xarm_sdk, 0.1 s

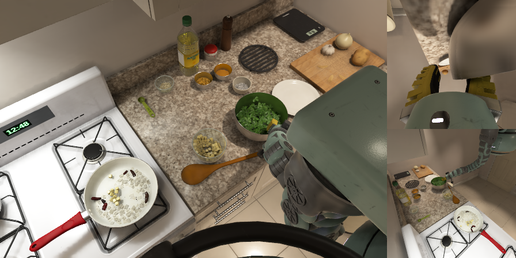R 500 -306 79, 36 -70 -61, 93 33 17, 46. Camera 225 259 935, 46 -30 -84, -58 -81 -2
arm.set_servo_cartesian([499.5, -306.1, 79.2, 164.7, 50.4, 97.9])
arm.set_gripper_position(449)

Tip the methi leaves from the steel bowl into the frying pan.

arm.set_servo_cartesian([499.5, -306.1, 68.2, 164.7, 50.4, 97.9])
arm.set_gripper_position(435)
